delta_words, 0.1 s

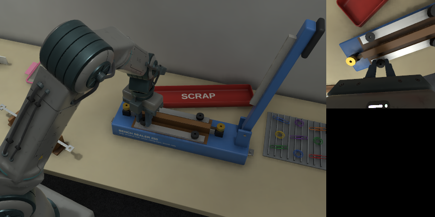R -42 860 715, 1 100 0, 85 -1 -53, 23. Base. Camera 951, 1 75 66, 100 -2 0

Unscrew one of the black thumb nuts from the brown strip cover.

R left 1 up 2 tipaway 0 close 23 B500500500
